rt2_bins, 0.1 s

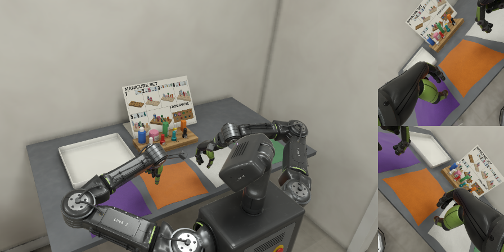R 424 -115 149, -1 -1 -100, 96 29 -1, 26, tips 15 26 124, 24 67 125, 6 68 125, -10 41 66, -21 39 60. L 432 115 155, 1 0 -100, -95 31 -1, 26, tips 15 -27 124, 24 -67 125, 6 -68 125, -10 -40 66, -21 -39 59. Base. Camera -419 518 967, 72 -46 -51, -52 -86 5

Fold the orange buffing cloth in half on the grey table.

0 127 129 117 128 128 124 201 128 128 128 128 128 128 128 128 128 128 128 128 128 128 128 128 126 116 128 128 128 201 128 128 128 128 128 128 128 128 128 128 128 128 128 128 128 128 128 128
